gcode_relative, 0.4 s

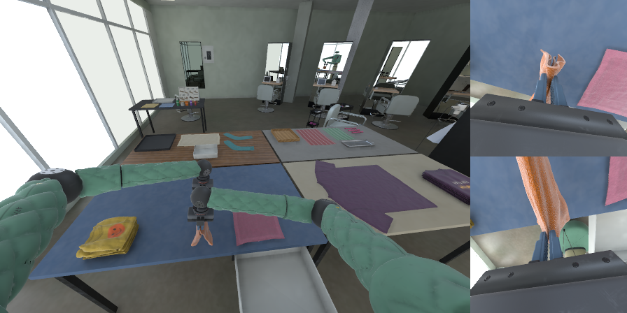R 612 101 997, 1 14 -99, -1 -99 -14, 6. L 803 101 997, 0 13 -99, 0 -99 -13, 9. Base. Head -7 33. Camera 156 -9 1694, 83 -10 -55, -12 -99 0

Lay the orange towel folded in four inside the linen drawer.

T1 G91 G1 X-57.2 Y-26.9 Z-1.5 A3.2 B0.1 C0.1 S7.0
T2 G91 G1 X-57.6 Y-27.3 Z-1.3 A3.4 B-0.2 C0.0 S5.5
